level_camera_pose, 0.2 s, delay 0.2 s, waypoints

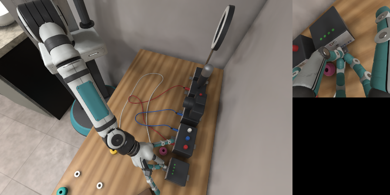R 53 670 85, 68 69 -26, -64 72 25, 6, tips 0 -9 144, 97 -32 141, 10 8 146, -9 8 146, -104 -34 137. Camera 719, -1 85 53, 100 1 0
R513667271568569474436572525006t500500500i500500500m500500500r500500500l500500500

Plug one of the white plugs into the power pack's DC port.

R514667271569568474437574524000m496499498r504499499
